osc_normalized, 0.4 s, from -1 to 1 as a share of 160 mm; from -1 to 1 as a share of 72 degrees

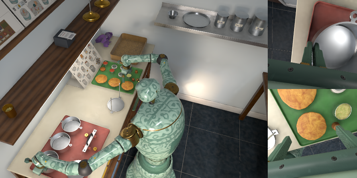R 557 -303 118, 1 0 -100, 25 -97 1, 110. L 488 680 54, 21 8 -97, 30 -95 -1, 5. Base. Camera -304 800 1556, 38 -54 -75, -79 -61 4

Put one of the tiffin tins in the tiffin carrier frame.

[0.000, 0.000, 0.000, 0.000, 0.000, 0.000, -1.00, 0.008, -0.061, 0.539, -0.002, -0.003, -0.116, 1.00, 0.000, 0.000, 0.000]
